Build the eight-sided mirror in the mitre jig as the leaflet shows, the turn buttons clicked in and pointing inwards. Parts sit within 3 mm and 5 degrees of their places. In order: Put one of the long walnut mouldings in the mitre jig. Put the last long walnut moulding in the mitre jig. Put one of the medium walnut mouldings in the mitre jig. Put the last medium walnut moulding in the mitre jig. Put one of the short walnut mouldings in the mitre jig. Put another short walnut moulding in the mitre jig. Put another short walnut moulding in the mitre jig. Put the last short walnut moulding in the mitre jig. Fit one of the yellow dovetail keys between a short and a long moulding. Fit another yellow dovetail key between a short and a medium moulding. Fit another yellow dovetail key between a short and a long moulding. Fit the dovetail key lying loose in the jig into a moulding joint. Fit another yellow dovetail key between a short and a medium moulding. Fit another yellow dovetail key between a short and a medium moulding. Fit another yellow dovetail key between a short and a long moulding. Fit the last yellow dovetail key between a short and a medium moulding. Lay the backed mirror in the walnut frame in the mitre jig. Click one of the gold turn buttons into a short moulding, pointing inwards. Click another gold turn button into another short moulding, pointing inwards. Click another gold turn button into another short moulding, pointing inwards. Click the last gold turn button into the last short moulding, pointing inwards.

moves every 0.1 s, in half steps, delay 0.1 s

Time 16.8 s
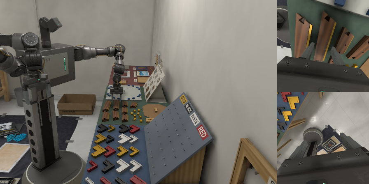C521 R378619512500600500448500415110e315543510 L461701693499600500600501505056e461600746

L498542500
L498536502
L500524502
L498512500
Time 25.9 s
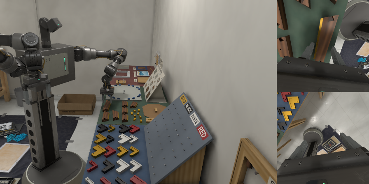C521 R378619512500600500448500415110e315543510 L442701686500600500400500504056e465606736

L500542502
L500536502
L500526500
L498512500
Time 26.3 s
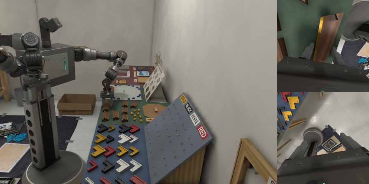C521 R378619512500600500448500415110e315543510 L443708686500600500400500503056e465611736

hold
hold
hold
L498500502500500500484
hold
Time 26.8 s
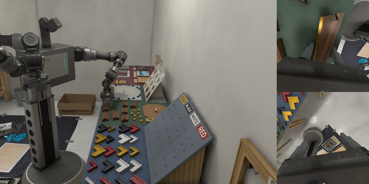C521 R378619512500600500448500415110e315543510 L442708686500600500400500503054e465612736

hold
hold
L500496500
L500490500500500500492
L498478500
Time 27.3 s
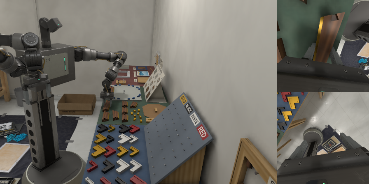C521 R378619512500600500448500415110e315543510 L443708686500600500400500503046e465611736

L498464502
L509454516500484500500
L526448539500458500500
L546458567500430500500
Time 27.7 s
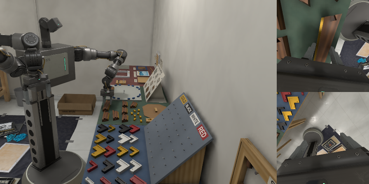C521 R378619512500600500448500415110e315543510 L444700688500600500400500495047e462605743

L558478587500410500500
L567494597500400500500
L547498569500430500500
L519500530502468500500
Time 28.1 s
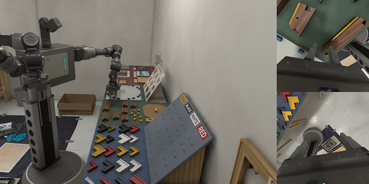C521 R378619513500600500448500415110e315543510 L456696706500600499423499436038e449602762

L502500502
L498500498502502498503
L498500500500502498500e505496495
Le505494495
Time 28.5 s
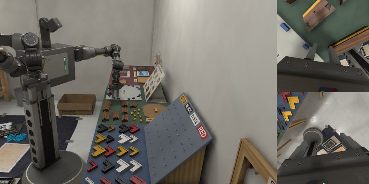C521 R378619512500600500448500415110e315543510 L457695707500600501427500432038e449602762

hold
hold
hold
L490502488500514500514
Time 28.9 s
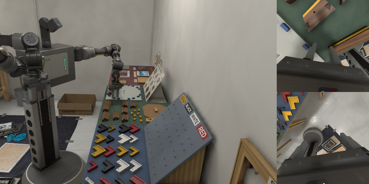C521 R378619513500600500448500415110e315543510 L457695707500600500427500432041e449601762

L478504472500530500500
L464508451500550500500
L452510435500566500500
L447510428500574500500
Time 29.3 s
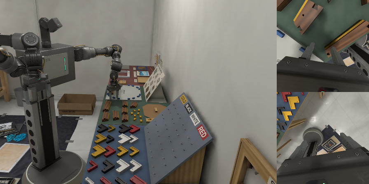C521 R378619513500600500448500415110e315543510 L452697700500600500411500454055e456603752

L451508433498570500500e552508411
L462506451498552500500e536508429
L475504469500534500500
L486502487500516502500
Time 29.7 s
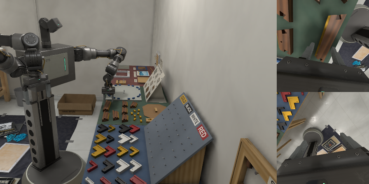C521 R378619512500600500448500415110e315543510 L443698687501600500400501497055e465605737

hold
L500500502500500500500
hold
L498502500
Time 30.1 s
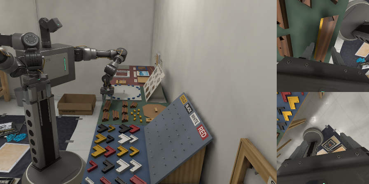C521 R378619513500600500448500415110e315543510 L443698686500600500400500502055e465605737

L498508500
L500518502
L500532502
L500542502
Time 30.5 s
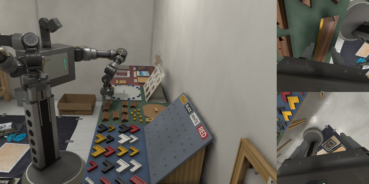C521 R378619512500600500448500415110e315543510 L443701686500600500400500501055e465607736

L498540502
L498530502
L500516500
L498504500
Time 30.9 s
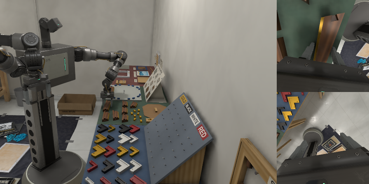C521 R378619512500600500448500415110e315543510 L443708686500600500400500501055e465612736

hold
hold
L500500502500500498485
hold
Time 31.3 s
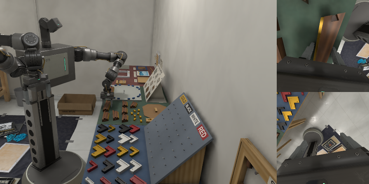C521 R378619512500600500448500415110e315543510 L443709686500600500400500501055e465612736

hold
hold
hold
L498492500498500500492
L498484500
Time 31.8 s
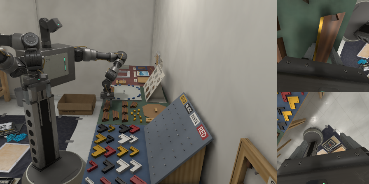C521 R378619512500600500448500415110e315543510 L443708686501600500400501502046e465611736

L498470502500500500500
L501460506500496500500
L516452525500474500500
L536450551500446500500e466454571
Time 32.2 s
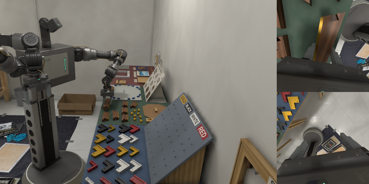C521 R378619512500600500448500415110e315543510 L444700688501600500400501494046e464606740

L554464576500420500500
L563484594500404500500
L568496601500398500500
L570498599500396500500
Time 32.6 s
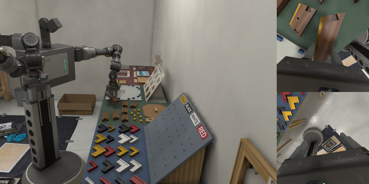C521 R378619513500600500448500415110e315543510 L457695706500600500424500435046e449601761

L570500599502396500500
L568500599502396500500
L568500599502396498500
L568500599502396498500
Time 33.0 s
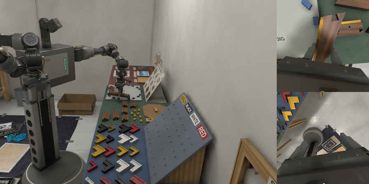C521 R378619512500600500448500415110e315543510 L472695727499600500491500400046e438602771

L568500599500398498500
L569500597500398498500
L570500599502398498500
L571500597502398500500
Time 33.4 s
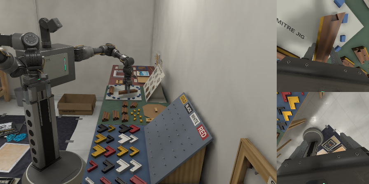C521 R378619513500600500448500415110e315543510 L486695748500600500561500421046e436602773

L571500597502396500500e533496475
L566504592502402498500e543500465
L561510583502414498500e548502455
L547520569502428500500e551514448
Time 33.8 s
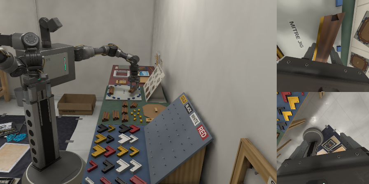C521 R378619513500600500448500415110e316542509 L499697768499600499598501481046e444602767

L535522543502454498500
L515526519502478498500
L503518505
L498506502500498500500
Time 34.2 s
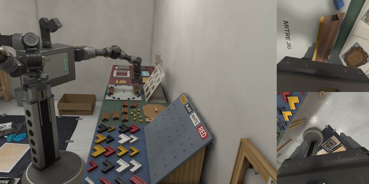C521 R378619512500600500448500415110e315543510 L504701774500600500600500504046e449605761

L498500500500500500500
hold
hold
hold
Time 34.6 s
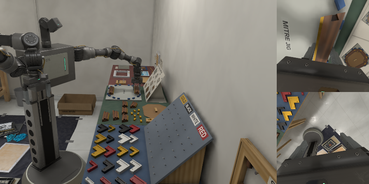C521 R378619512500600500448500415110e315543510 L504701774499600500600501504046e449605761

L500498498
hold
hold
hold
L498500502
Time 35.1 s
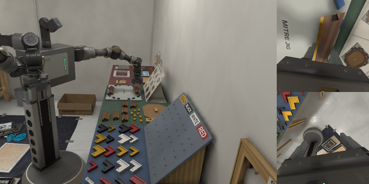C521 R378619512500600500448500415110e315543510 L505701773499600500600501504046e450605761

L496504501
L496506501
L496508499
L498508500
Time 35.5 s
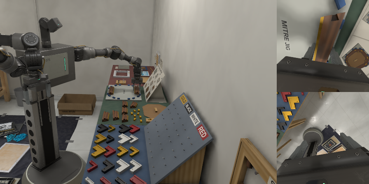C521 R378619513500600500448500415110e315543510 L504703773500600500600500504046e450606761

L498508500
L498508502
L498508500
L498508500
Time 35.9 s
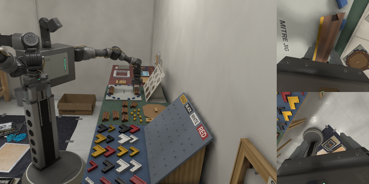C521 R378619512500600500448500415110e315543510 L504704773499600500600501504046e450607760

L498508500
L498506502
hold
hold
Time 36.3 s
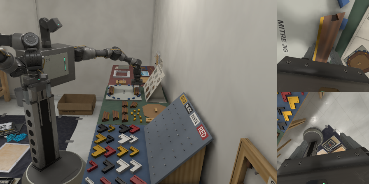C521 R378619512500600500448500415110e315543510 L504706773499600500600501504046e450607760

hold
L500502502500500500510
hold
hold
hold
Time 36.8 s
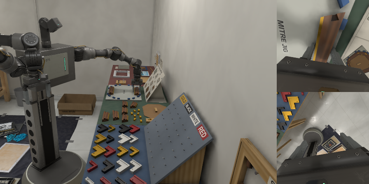C521 R378619512500600500448500415110e315543510 L504706773499600500600501504056e451607759

L498498500
L498492500
L498484500
L498470500
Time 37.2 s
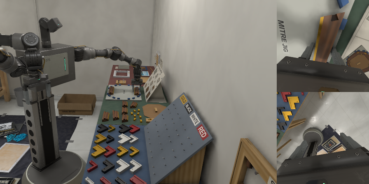C521 R378619512500600500448500415110e315543510 L504704773499600500600501504056e450607760

L495460493
L484460461500498500500
L473466422
L465478395500498500500
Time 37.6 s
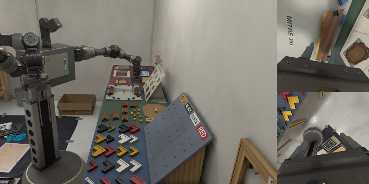C521 R378619513500600500448500415110e316543510 L502697765500600500600500505056e446602765

L461490382500498500500
L457498373500498500500
L457502373500496500500
L457502373e529496474
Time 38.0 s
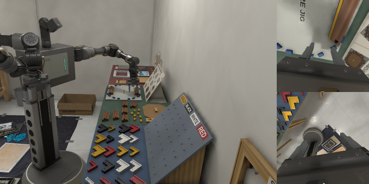C521 R378619512500600500448500415110e315543510 L494695739500600501600500507056e445602766

L459502373498498502500
L459500373498498502500
L457502373498496502500
L456500375
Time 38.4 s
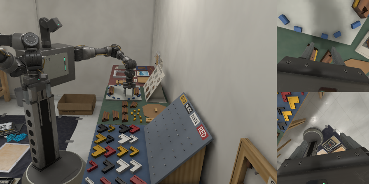C521 R378619512500600500448500415110e315543510 L486695713500600500600500509056e452602758

L457500373500498502500e556500422
L459500373500498502500e558500408
L461500374500496500500e555502400
L459500373
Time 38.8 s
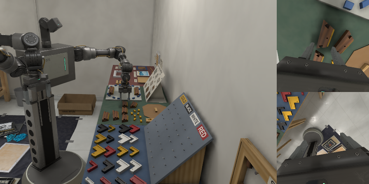C521 R378619512500600500448500415110e315543510 L477695686500600501599500511056e464602740

L458500375
L456500375498498500500e539490375
L458502377498496500500e532486370
L464502390e520498384
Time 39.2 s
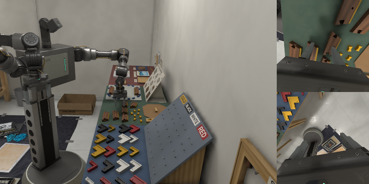C521 R378619513500600500448500415110e315543510 L469695659500600500599500513056e473601714

L469506409500498502500
L478512439
L487518469
L494512489
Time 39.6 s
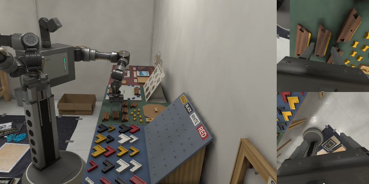C521 R378619512500600500448500415110e315543510 L464698645499600500599501514056e474604699

hold
hold
hold
hold
hold
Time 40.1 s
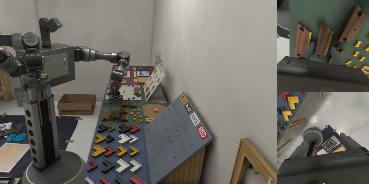C521 R378619512500600500448500415110e315543510 L464698645499600500599501513056e474604699

hold
L500498502
hold
L500500502
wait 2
L498510502500498500500
